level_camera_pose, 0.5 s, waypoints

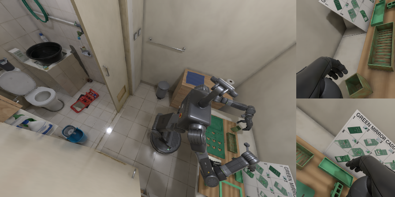R 870 917 -6, 0 100 0, 94 0 -35, 96, tips 15 -12 123, 21 106 124, 4 106 125, -13 107 122, -28 104 102. L 1116 986 326, -1 100 0, -39 0 92, 62, tips 15 -9 124, 21 -85 126, 4 -85 126, -12 -86 122, -26 -82 111. Base. Camera 1964, 8 84 54, 100 -9 0
R718729248500600500594500465096t500500500i500500500m500500500r500500500l500500500 L779746332499600500461500592062t500500500i500500500m500500500r500500500l500500500 B500500500

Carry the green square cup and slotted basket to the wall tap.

R717729249 L780747331500600499462501592062l498494498
